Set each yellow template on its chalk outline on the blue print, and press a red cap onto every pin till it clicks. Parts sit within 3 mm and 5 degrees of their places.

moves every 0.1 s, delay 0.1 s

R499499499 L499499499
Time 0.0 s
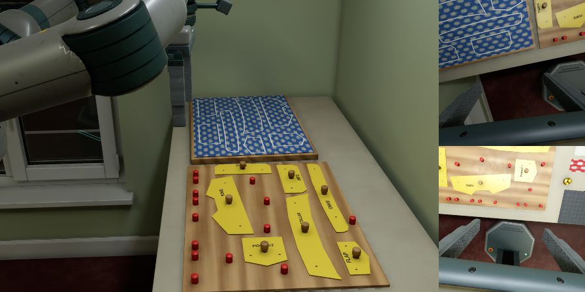C525 R481589485500600500497500400128e467535402 L467599610500600500496500400128e390554641

B501503496
B503512485
B505525470
B508537455
B511546443
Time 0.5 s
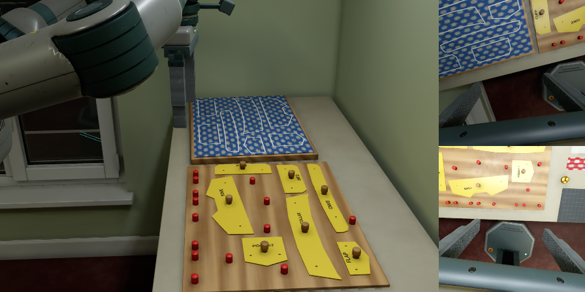C525 R483589483500600500491500400128e465535402 L476599609500600500490500400128e399554644

B514553435
B515557429
B516558426
B516557427
B515553433
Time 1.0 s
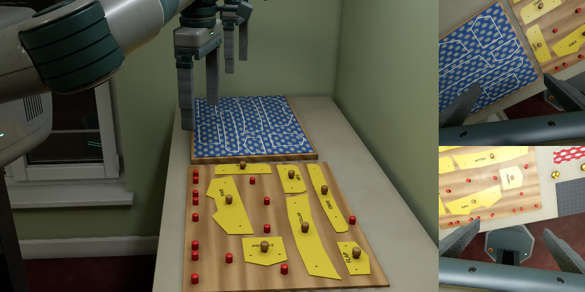C525 R491589479500600500466500406128e454535404 L516600603500600500466500406128e447553654

B512547441
B509538452
B506528465
B504516480
hold
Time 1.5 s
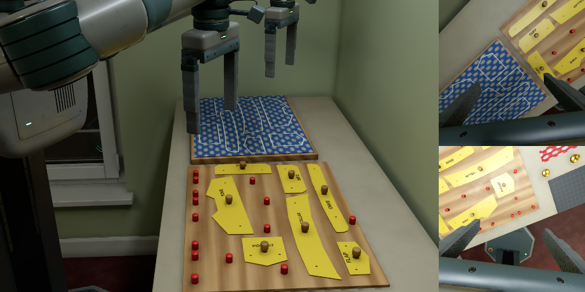C525 R496589474500600500450500414128e445535407 L543600591500600500450500414128e488553654

hold
hold
hold
hold
hold
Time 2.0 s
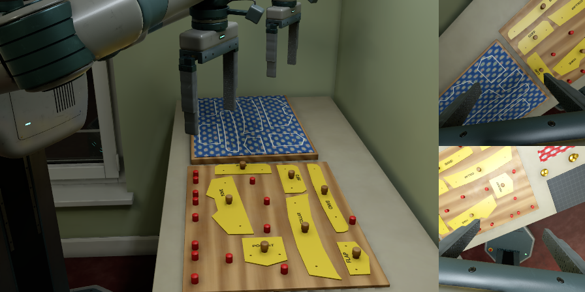C525 R496589473500600500449500414128e444535407 L543599590500600500449500414128e491553654

hold
hold
R495499496 L500501491500499500484
R492499493500501500500 L503506482500498500468
R485499485500503500500 L507513467500495500500
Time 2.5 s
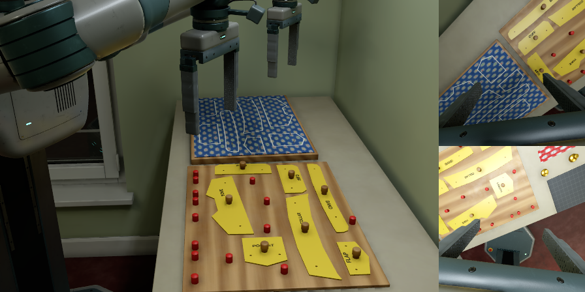C525 R496589473500600500449500414128e444535407 L543600590500600500450500414109e491553654

R477499477500504500500 L510518452500493500484
R468499467500506500500 L513523436500492500500e536477460
R461499459500506500500 L515526425500491499484e542474449
R454499451500508500500 L517529418500490499500
R448499446500509500500 L518529415499490499484
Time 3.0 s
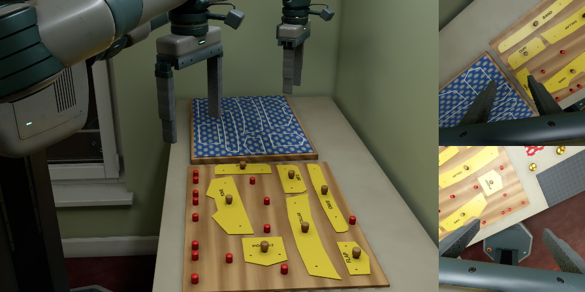C525 R486589463500600500444500417128e436536397 L548608569500600501458500409064e501545642

R443499441500510500500e439505449 L518529415499489500500
R439499438500511501500e432506449 L518529414499489499485e542488421
R437499436500511501500e426508452 L518529414499489499500e539492418
R437499435500511501500e422511455 L518529413499490499500e535497415
R438500436500510501500e420514461 L518529413499490499500e531503413
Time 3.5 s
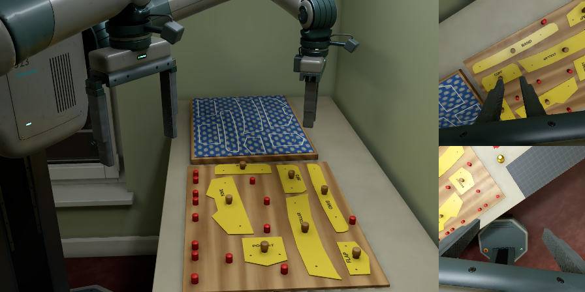C525 R463589440501600500433501426128e412537378 L555620536499600501472501404033e517538614

R441500439500510501500e421515467 L519529413499490499500e526509412
R445500444500510501500e425516474 L519529414499490499500e522515410
R449499449500509501500e431515480 L519530415499489499500e516520410
R457499457500508501500 L519531416499489499500e511525409
R464499464499506501500 L518533416499489499500
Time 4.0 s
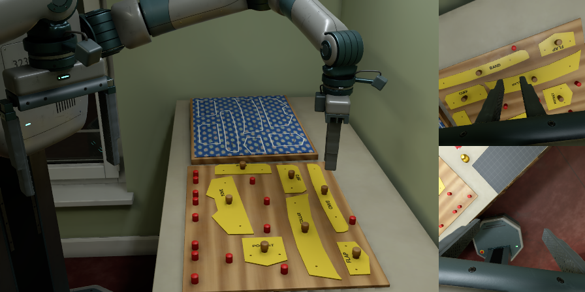C525 R441589417501600500424501435128e381543366 L562632502499600501485501401033e527541580

R474499474 L518535419499490499500
R482499483499503500500 L517538425499490499500
R489499491 L514539437499491498500
L511538451499492498500
L507533469499494498500
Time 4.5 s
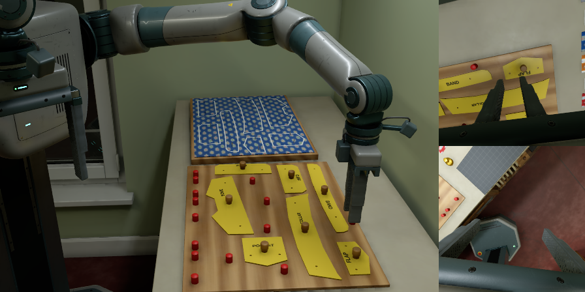C525 R433589408500600500421500439128e366546363 L568646473499600501499501400033e526555546

L505527483499496499500
L503517493
L501509498
hold
hold
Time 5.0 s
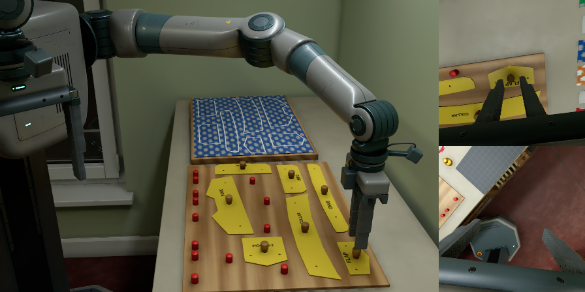C525 R432589408500600500420500439128e365546363 L570655466500600500503500400033e524564535

hold
R500499501
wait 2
R500498502 L499498503e499499496
hold
L499498503
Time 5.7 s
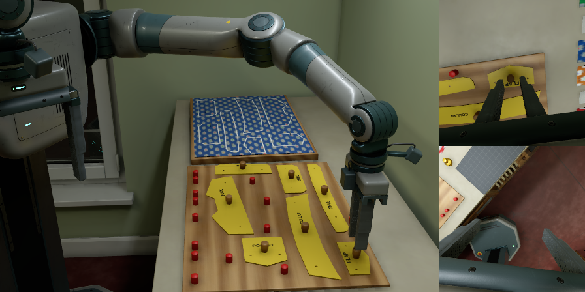C525 R432589408500600500420500440128e365546363 L570655466500600500503500400033e524564535

hold
hold
hold
L500507502
L501514502
L501521502
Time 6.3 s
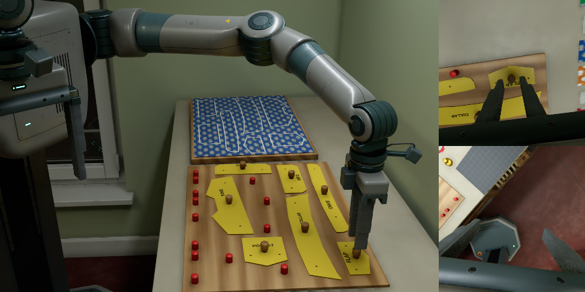C525 R432589408500600500420500439128e365546363 L570656467500600500503500400033e524563535

L501522502
L500519502
L499513502
L499508502
L499503502500500500468
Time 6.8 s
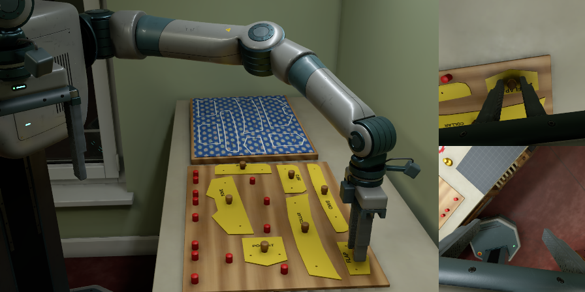C525 R432589408500600500420500439128e365546363 L570664467500600500503500400033e523569534

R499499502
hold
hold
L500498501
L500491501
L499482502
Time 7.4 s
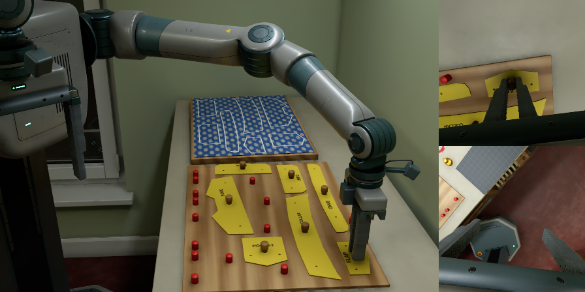C525 R432589408500600500420500439128e365546363 L570664467500600500503500400017e523570533

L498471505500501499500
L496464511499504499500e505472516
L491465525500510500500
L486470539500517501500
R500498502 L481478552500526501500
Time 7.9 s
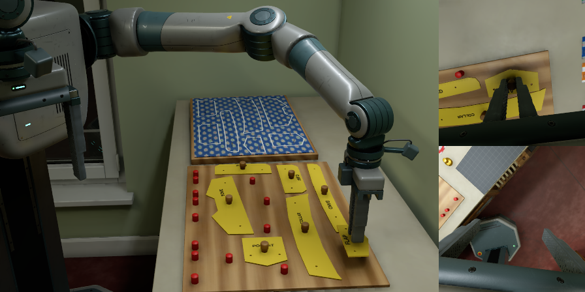C525 R432589408500600500420500440128e365546363 L569653471501600500497500400018e525561539

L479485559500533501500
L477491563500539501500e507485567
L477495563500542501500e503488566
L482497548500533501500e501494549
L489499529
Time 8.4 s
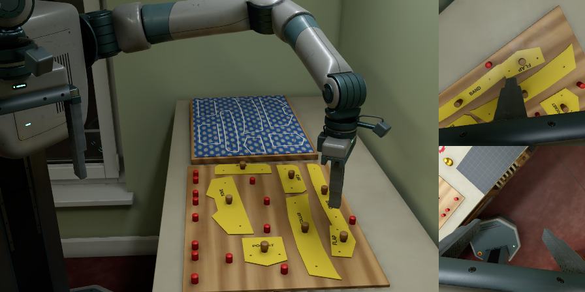C525 R432589409500600500420500439128e365546363 L562649493501600500453500412000e529552565

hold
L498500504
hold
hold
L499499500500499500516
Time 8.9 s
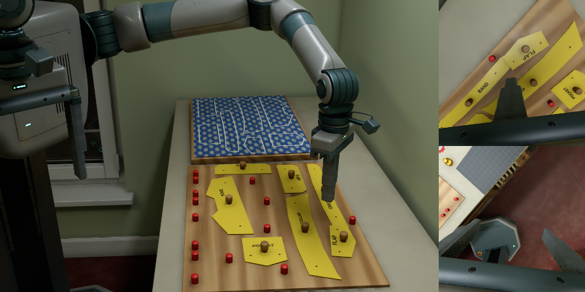C525 R433589408500600500420500440128e365546363 L560649498500600500443500418000e529551572

L502499495500494500500
L505500487500488500532
L510502475500482500500
L514505466500477500500
L516508462500475499500
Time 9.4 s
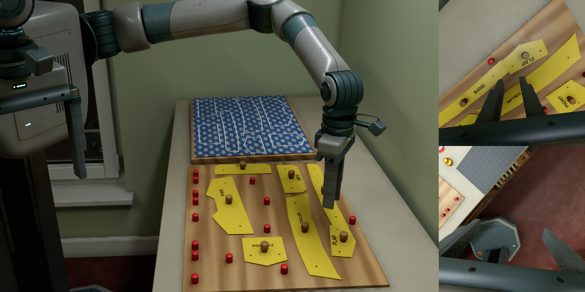C525 R432589409500600500420500440128e365546363 L562649493500600500454500411032e529552568

L514512464500475499500
L510514473500479499500
L506514484500484499500e498514474
L503510493499490499500e499508485
hold
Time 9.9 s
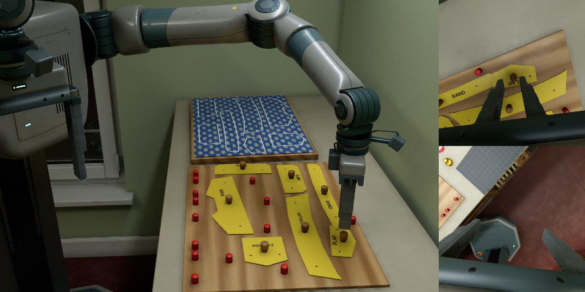C525 R432589408500600500420500439128e365546363 L566654482500600501481501402032e528558553

L500502500499498500500
hold
hold
hold
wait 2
L500507501
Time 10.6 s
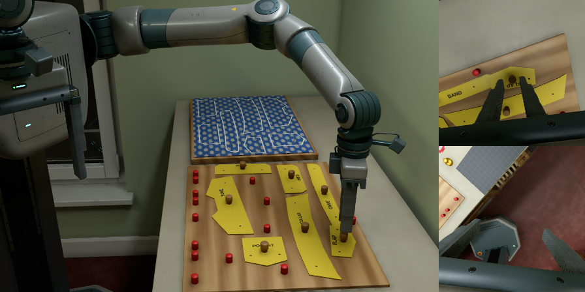C525 R432589408500600500420500440128e365546363 L567655481500600500484500401032e528558552

L500514501
L500521500
L499522500
L499518500
L499513501
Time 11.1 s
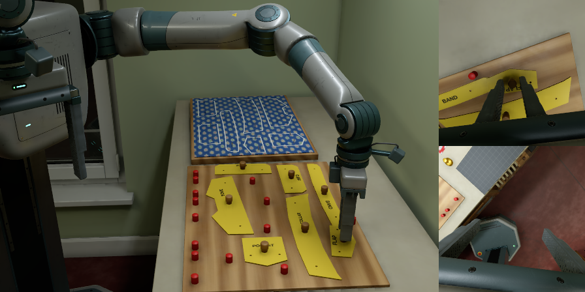C525 R432589408500600500420500440128e365546363 L567661481500600500484500401032e528562551

hold
L500503501500500499468
hold
hold
hold
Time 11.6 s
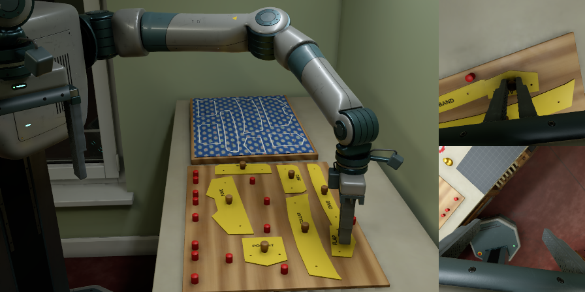C525 R432589409500600500420500439128e365546363 L567664481500600500484500401017e528564550

L499498501
L499491501
L499482502
L498470506500502500500e500481505
L495463512500504500500
L490465526500511501500
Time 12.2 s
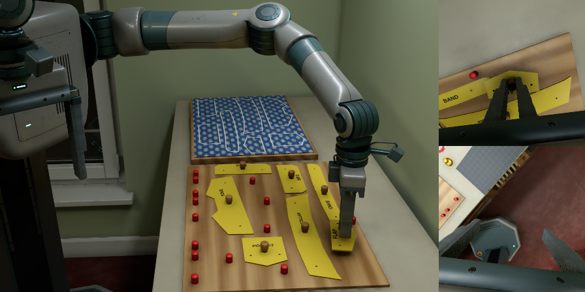C525 R433589408500600500420500439128e365546363 L567659482501600500483500401017e528562552

L485471540500518501500
L482480551500528501500
L480486557500535501500e500487558
L478491559500540501500e497490561
L477495560500543500500e495494561
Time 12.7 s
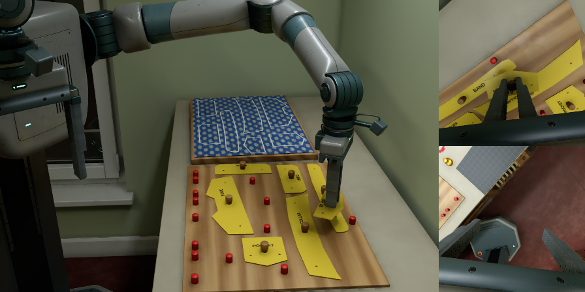C525 R432589409500600500420500439128e365546363 L561649498501600500453500412017e529552569

L477498560501544500500e492498562
L477499561501544500500e490500560
L477499561501544501500e487501560
L478499561500544501500e485504559
L478499560500545501500e482504559
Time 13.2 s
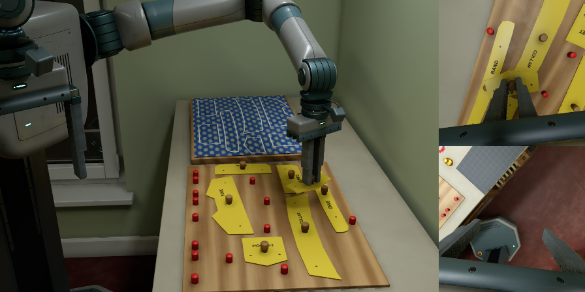C525 R432589409500600500420500440128e365546363 L553649521501600500412500453017e527550594

L477499560500545500500
L477499560500545500500
L477499560500544500500e473516559
L477499560501544500500e470521559
L477500560501544500500e467519557
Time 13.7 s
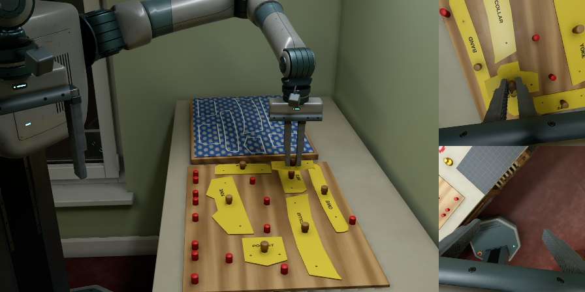C525 R432589409500600500420500440128e365546363 L545649545500600499401500511017e518553619

L477499560501545500500
L478499560500545500500
L477499560500545501500
L477499560501545501500
L477499560501545500500
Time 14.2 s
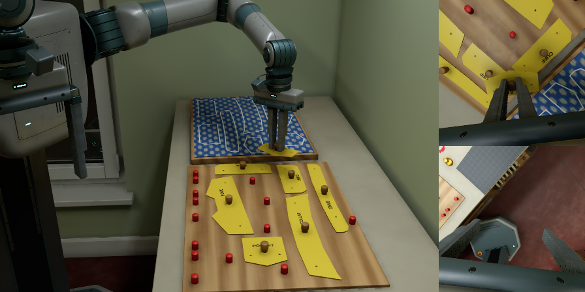C525 R433589409500600500420500439128e365546363 L537649569500600499424501565017e504561642

L477500560501544500500
L477501560500543500500
L477502559500541500500
L479505556500536500500e447524532
L480508551501528500500e452524526
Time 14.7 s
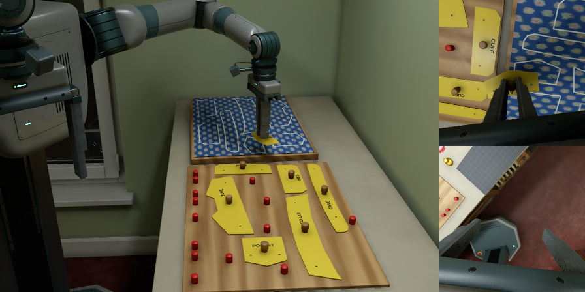C525 R433588409500600500420500440128e365546363 L530649592500600499473501596017e483569660

L485512538501519500500
L490513525501511500500
L494511513
hold
hold
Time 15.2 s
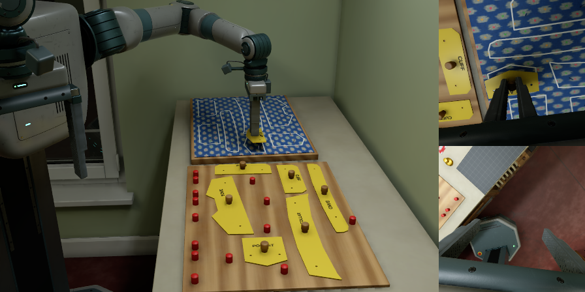C525 R433588409500600500420500440128e366547363 L525654605500600500494500600017e470576668

hold
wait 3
L499499499
L499499498
hold
hold
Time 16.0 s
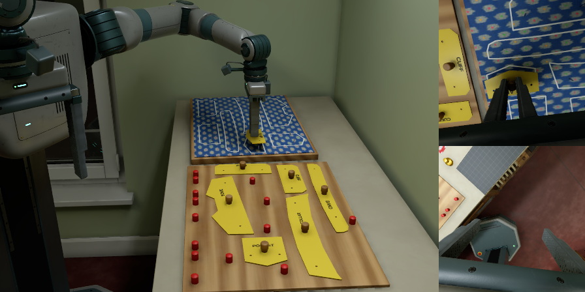C525 R433588409500600500420500439128e366547363 L525654605500600500494500600017e469576668

L499498499
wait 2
L498502500501501500500
L497505501502502500500
L497508501
L498510500
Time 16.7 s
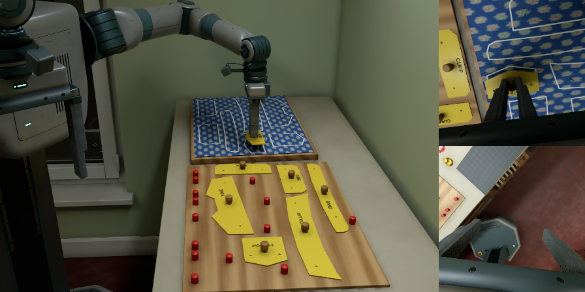C525 R433588409500600500420500440128e366547363 L525655605500600501495499600017e470576668

L498511500501500500500
L499511500
L499511500
L499509500
hold
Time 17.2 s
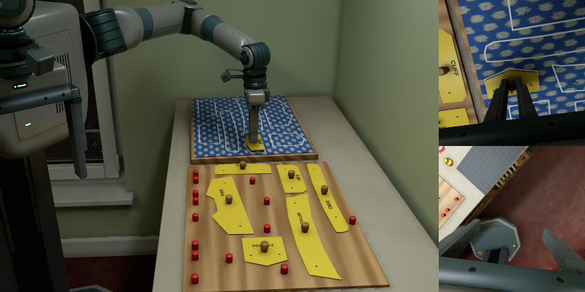C525 R433588409500600500420500440128e366547363 L524660605499600502496497600017e472575667

L499502500
hold
hold
hold
L499499500500500500510
L499499500500500500508
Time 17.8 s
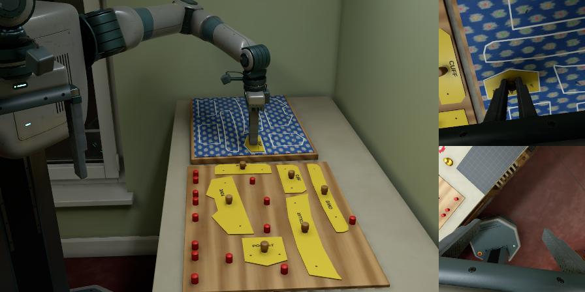C525 R433588409500600500420500439128e366547363 L525661605499600502496498600017e472575667

hold
hold
L499494500
L499486500
L498478496500500500508
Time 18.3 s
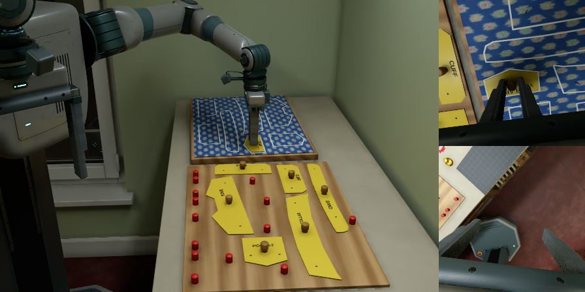C525 R433588409500600500420500440128e366547363 L525661605499600502496498600025e472575667

L496474488
L493475474500499500500
L490479457
L486485444499498500500
L484491434499498500500
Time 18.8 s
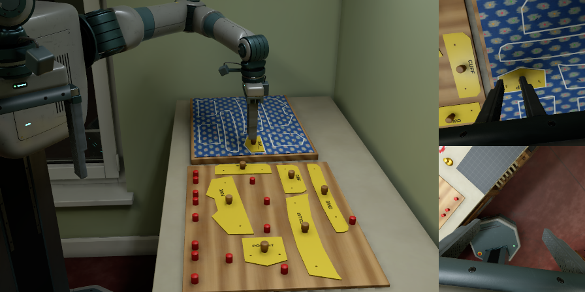C525 R433588409500600500420500440128e366547363 L522652596500600502495498600033e475573665

L482495429499497500500
L481497427499497500500
L481498426499497500500e561478449
L481499426499497500500e561478442
L482499426e560480434
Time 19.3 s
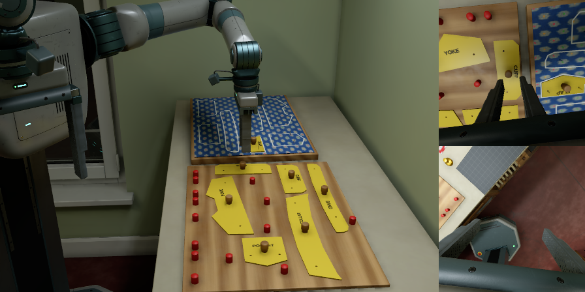C525 R433588409500600500420500439128e366546363 L516650569500600502491498600033e495566651

L481500426499498500500e556484431
L481500427499497500500e552486425
L481501427498497500500e546489424
L482503431498497500500
L484506437
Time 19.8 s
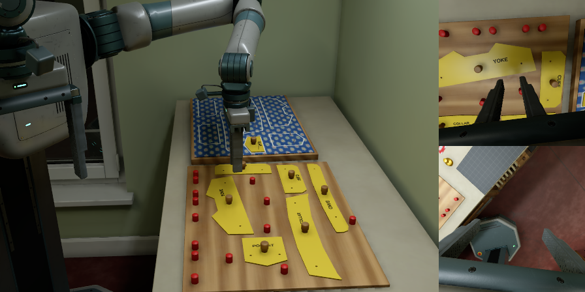C525 R433588409500600500420500439128e366546363 L509651540500600501487499599033e517559623

L487509449499498500500
L491512465
L494512480
L497508491
hold
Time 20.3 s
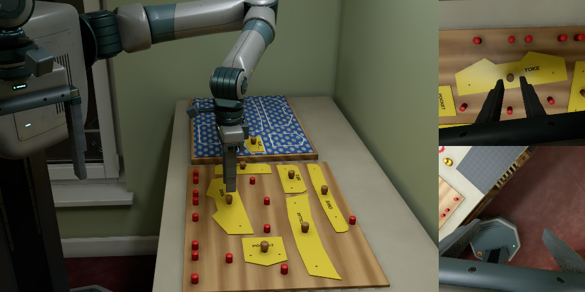C525 R433589408500600500420500439128e366546363 L504655524500600501485499599033e526559601

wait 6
L500499501
hold
hold
hold
L499507501
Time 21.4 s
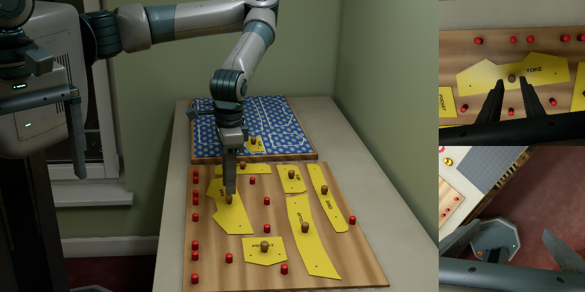C525 R432589409500600500420500440128e365547363 L504655523500600500485500599033e526560600

L498515501
L498521501
L499522500499499500500
L499518501
L499513501
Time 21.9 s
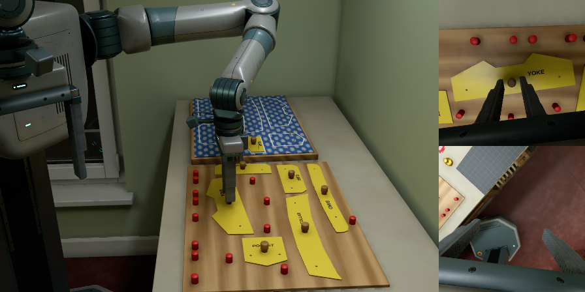C525 R433589409500600500420500439128e365547363 L504661523500600500485500599033e527564599

hold
L499503500500500499468
hold
hold
L499500501
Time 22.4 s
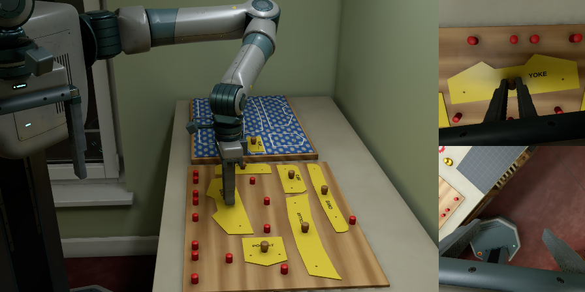C525 R432589409500600500420500439128e365546363 L504664523501600500484500599017e527566599

L499499501
L499491501e500492499
L500482502
L501471505500499500500
L503464511500496500500
L506465527500490500500
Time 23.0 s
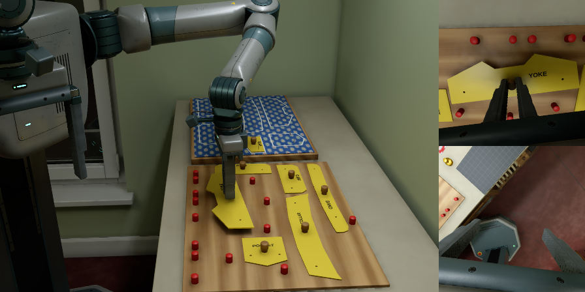C525 R433589409500600500420500439128e365546363 L504659524501600500484500599017e526563600

L510470543500483500500
L515479557500474500500
L517486566500467501500e462502573
L518492569500462500500e457506573
L518496571501459500500
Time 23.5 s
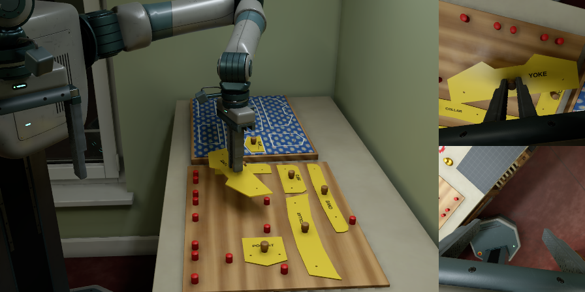C525 R432589409500600500420500440128e365546363 L510649542500600499456501590017e518559621

L517498571501458500500
L517499571501457500500
L517499571501457500500
L518500571501457500500
L518500572501457500500
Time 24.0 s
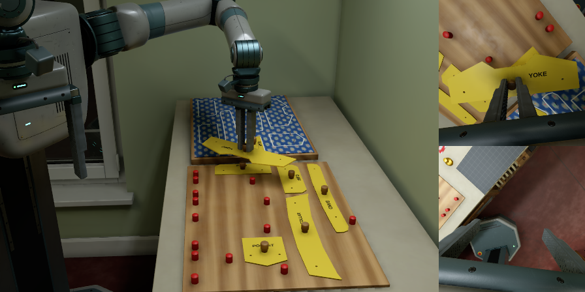C525 R433589409500600500420500440128e365546363 L517649569500600500414500552017e498565648

L518499572501457500500
L517499572501457499500
L518499571501456499500e452518527
L518499571501457499500
L518499571501457500500
